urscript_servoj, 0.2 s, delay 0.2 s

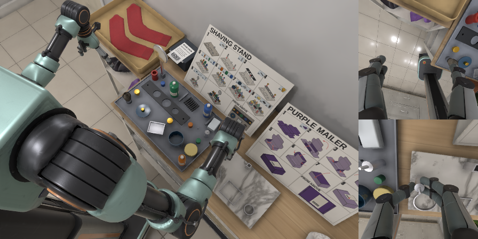R joints -2 25 83 26 -81 95, 399 -406 67, 0 0 -100, -15 -99 0, 8, tips 0 -13 145, 12 12 146, -12 12 146. L joints 14 -1 92 -1 -106 90, 491 231 189, 0 0 -100, 0 -100 0, 126, tips 0 75 145, 12 -74 147, -12 -74 147. Torso joints 918. Base. Camera 62 -400 1032, 36 20 -91, 47 -88 0
servoj([-0.0356, 0.4427, 1.4410, 0.4476, -1.4163, 1.6614]) # right
rq_move(238) # right
set_thumb([0.000, -0.013, 0.145]) # right
set_index([0.012, 0.012, 0.146]) # right
set_middle([-0.012, 0.012, 0.146]) # right
servoj([0.2477, -0.0187, 1.6084, -0.0186, -1.8558, 1.5701]) # left
rq_move(0) # left
set_thumb([0.000, 0.075, 0.145]) # left
set_index([0.012, -0.074, 0.147]) # left
set_middle([-0.012, -0.074, 0.147]) # left
set_torso([0.918])
set_base([0.000, 0.000, 0.0000])

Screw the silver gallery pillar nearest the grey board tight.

servoj([-0.0309, 0.4454, 1.4362, 0.4517, -1.4179, 2.5999]) # right
rq_move(255) # right
set_thumb([0.000, 0.010, 0.132]) # right
set_index([0.012, -0.008, 0.137]) # right
set_middle([-0.012, -0.006, 0.137]) # right
servoj([0.2467, -0.0183, 1.6096, -0.0181, -1.8558, 1.5701]) # left
set_base([0.000, 0.000, 0.0004])
